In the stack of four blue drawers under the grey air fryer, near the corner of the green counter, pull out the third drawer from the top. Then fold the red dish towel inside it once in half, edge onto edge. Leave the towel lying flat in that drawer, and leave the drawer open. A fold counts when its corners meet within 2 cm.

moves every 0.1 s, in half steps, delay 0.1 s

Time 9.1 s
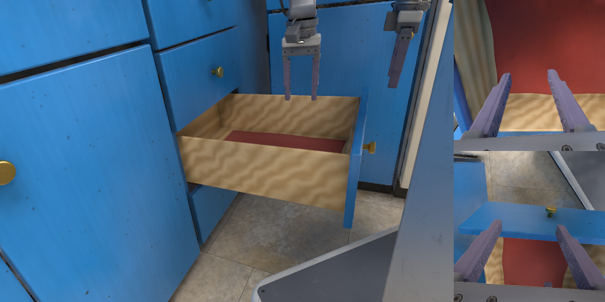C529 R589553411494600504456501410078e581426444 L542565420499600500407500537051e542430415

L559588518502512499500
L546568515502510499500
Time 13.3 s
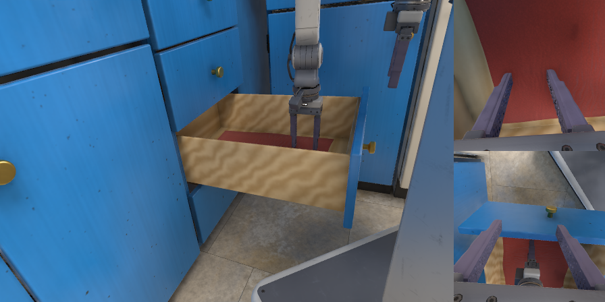C529 R589553411494600504456501410078e581426444 L546599427498600501411498545048e543464409

L542496479502500503500
L523498488
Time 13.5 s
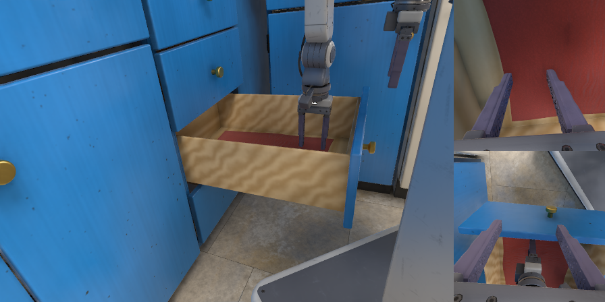C529 R589553411494600504456501410078e581426444 L550598425497600502411497545048e548463408

hold
L503500498
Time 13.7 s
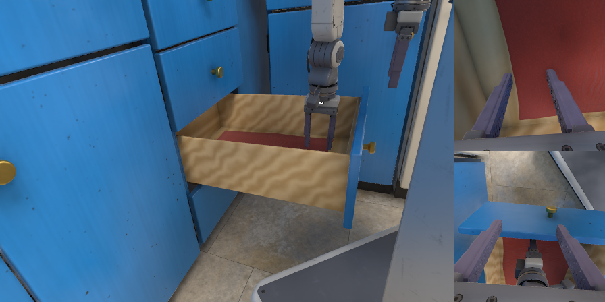C529 R589553411494600504456501410078e581426444 L552598423496600502411495545048e549463407

hold
hold
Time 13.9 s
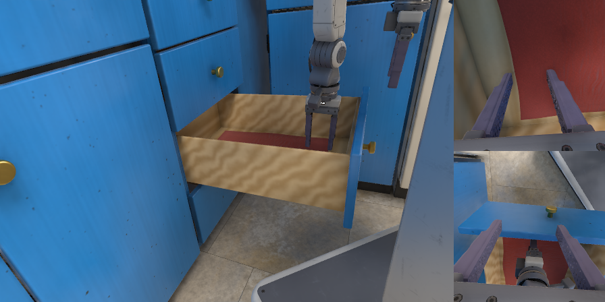C529 R589553411494600504456501410078e581426444 L553598423496600502411495545048e549463407

L503512498500498500500
L506524498500496500500
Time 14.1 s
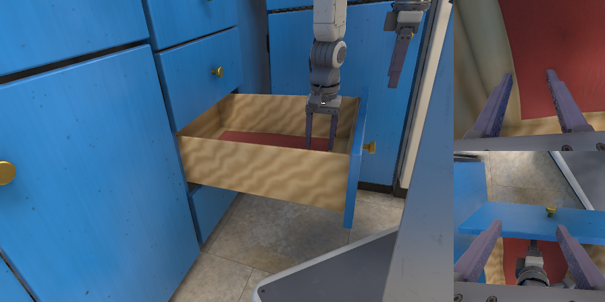C529 R589553411494600504456501410078e581426444 L553598423496600502411496545048e549463407

L506528498498496501500
L504524499
